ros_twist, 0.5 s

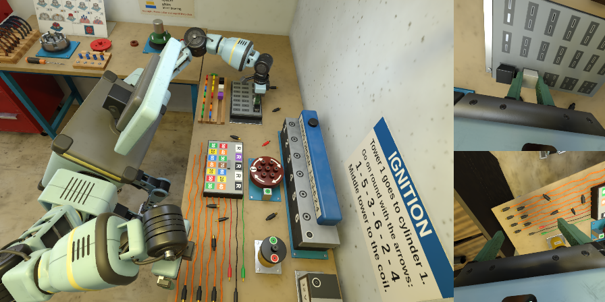R 440 -373 268, 0 0 -100, 0 100 0, 110. L 582 454 62, 1 0 -100, -14 99 0, 27. Base. Camera 543 -495 912, -5 58 -81, 98 17 6

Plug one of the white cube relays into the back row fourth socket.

right_twist: {linear: {x: 0.000, y: 0.000, z: 0.000}, angular: {x: 0.00, y: 0.00, z: 0.00}}
right_gripper: {position: 0.110}
left_twist: {linear: {x: 0.000, y: 0.000, z: 0.000}, angular: {x: 0.00, y: 0.00, z: -0.01}}
left_gripper: {position: 0.042}
cmd_vel: {linear: {x: 0.000, y: 0.000}, angular: {z: 0.000}}
